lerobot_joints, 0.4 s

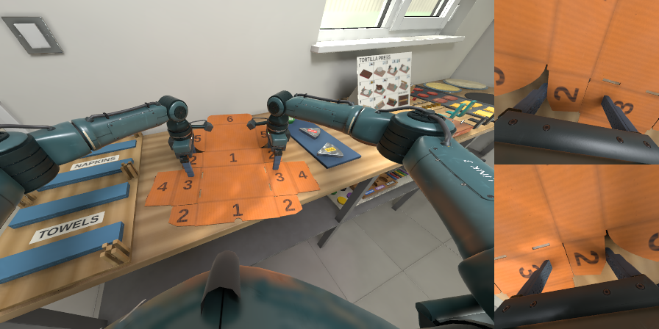R joints 88 25 -93 67 88 -84 -47, 582 -158 18, 5 -1 -100, 100 -2 5, 97. L joints 88 24 -92 68 88 -83 -44, 579 143 18, 5 -2 -100, -100 -4 -5, 98. Torso joints 302. Base. Camera 109 -9 417, 74 -8 -67, -11 -99 0
{"right_j1.pos": 87.8, "right_j2.pos": 25.0, "right_j3.pos": -92.8, "right_j4.pos": 67.0, "right_j5.pos": 87.7, "right_j6.pos": -84.3, "right_j7.pos": -46.6, "right_grip.pos": 89, "left_j1.pos": 87.6, "left_j2.pos": 24.5, "left_j3.pos": -92.4, "left_j4.pos": 68.0, "left_j5.pos": 88.2, "left_j6.pos": -83.3, "left_j7.pos": -44.0, "left_grip.pos": 89, "t1.pos": 302.4, "forward.pos": 0.0, "left.pos": 0.0, "turn_left.pos": 0.0}

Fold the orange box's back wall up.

{"right_j1.pos": 88.1, "right_j2.pos": 35.1, "right_j3.pos": -95.4, "right_j4.pos": 90.2, "right_j5.pos": 71.3, "right_j6.pos": -73.5, "right_j7.pos": -30.2, "right_grip.pos": 80, "left_j1.pos": 88.0, "left_j2.pos": 34.1, "left_j3.pos": -95.3, "left_j4.pos": 90.9, "left_j5.pos": 71.1, "left_j6.pos": -72.8, "left_j7.pos": -27.4, "left_grip.pos": 80, "t1.pos": 300.0, "forward.pos": -0.3, "left.pos": 0.0, "turn_left.pos": 0.0}
